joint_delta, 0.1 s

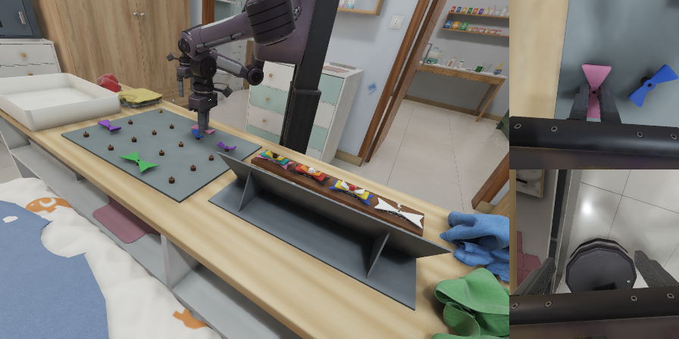R joints 5 0 -19 107 5 -112 29, 441 -110 805, 0 0 -100, -26 -96 0, 110. L joints 55 81 -79 129 -74 -19 110, 300 306 800, -1 0 -100, 41 91 0, 14. Torso joints 697. Base. Camera 184 1130 1157, -9 -84 -53, -99 3 12

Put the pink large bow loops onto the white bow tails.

L503502503503495504503494 B500500500
